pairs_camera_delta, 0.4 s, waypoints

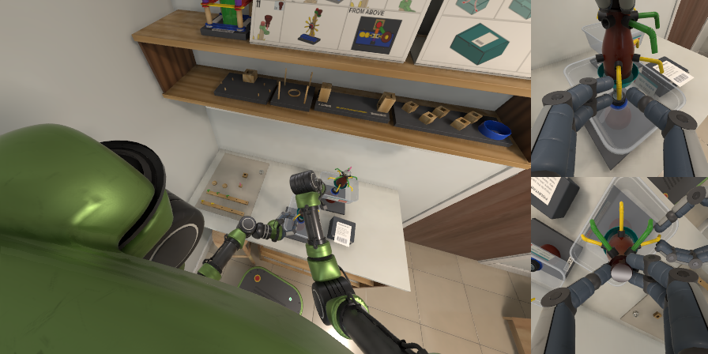R 193 119 791, 0 56 83, -91 35 -23, 14, tips 0 -16 144, 12 16 146, -12 16 146. L 130 201 831, 76 -26 59, 55 73 -39, 14, tips 0 16 145, 12 -15 146, -12 -15 146. Base. Camera 1019, 0 -55 -83

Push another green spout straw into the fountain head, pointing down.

R: position x=+0 y=+0 z=+1 rotation rx=+0.4 ry=-5.3 rz=-7.9 grip=-14 thumb thumb_x=+0 thumb_y=+20 thumb_z=-9 index index_x=+0 index_y=-18 index_z=-8 middle middle_x=+0 middle_y=-17 middle_z=-7 | L: position x=-23 y=-7 z=+4 rotation rx=-10.8 ry=-9.1 rz=-5.0 grip=+1 thumb thumb_x=+0 thumb_y=+1 thumb_z=+1 index index_x=+0 index_y=-1 index_z=+0 middle middle_x=+0 middle_y=-1 middle_z=+1 | base forward=+0 left=+0 turn_left=+0.0
